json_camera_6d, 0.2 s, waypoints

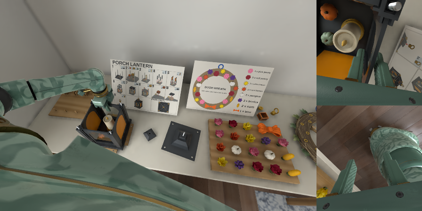R 325 428 427, 1 57 82, -51 71 -48, 48. L -259 9 724, 0 57 82, 14 -81 56, 18. Base. Head 24 55. Camera 754, 0 -57 -82
{"right": {"position": [0.325, 0.428, 0.427], "rotation": [0.860, 0.417, -0.295, -0.511, 0.712, -0.482], "gripper": 0.048}, "left": {"position": [-0.259, 0.009, 0.724], "rotation": [-0.990, -0.116, 0.081, 0.142, -0.815, 0.563], "gripper": 0.018}, "base": [0.000, 0.000, 0.000], "head": [0.413, 0.964]}

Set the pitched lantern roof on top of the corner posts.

{"right": {"position": [0.325, 0.427, 0.427], "rotation": [0.860, 0.417, -0.295, -0.511, 0.712, -0.482], "gripper": 0.048}, "left": {"position": [-0.257, -0.019, 0.684], "rotation": [-0.989, -0.116, 0.092, 0.148, -0.810, 0.567], "gripper": 0.022}, "base": [0.000, -0.001, 0.000], "head": [0.413, 0.962]}
